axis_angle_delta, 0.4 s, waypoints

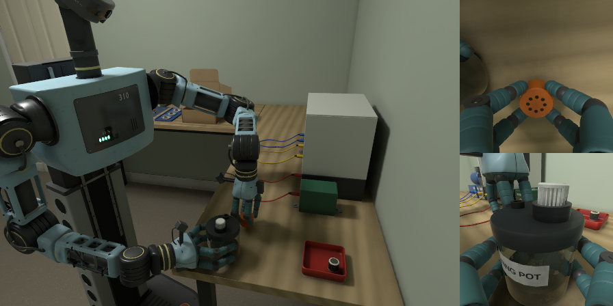R 438 10 840, 51 85 -14, 86 -51 1, 76, tips 19 -45 131, 19 47 131, -19 47 131, -19 -45 131. L 448 130 843, 0 0 -100, -13 99 0, 19, tips 19 17 130, 19 -18 130, -19 -17 130, -19 18 130. Base. Camera 774 -462 1364, -49 77 -42, 85 52 -4

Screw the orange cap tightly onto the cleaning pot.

right position: 0.0 0.0 0.0; rotation: 0.13 0.99 -0.09 0.1; gripper: 6.1; thumb: 0.0 4.3 -1.0; index: 0.2 -6.1 -2.3; middle: 0.2 -6.1 -2.3; ring: 0.2 5.7 -2.2
left position: 0.0 -4.5 8.3; rotation: -0.07 -0.02 -1.00 2.6; gripper: 0.4; thumb: -0.1 -0.9 -0.3; index: 0.0 1.5 -0.6; middle: 0.0 1.5 -0.6; ring: 0.0 -1.4 -0.6
base: 0.0 0.0 0.0
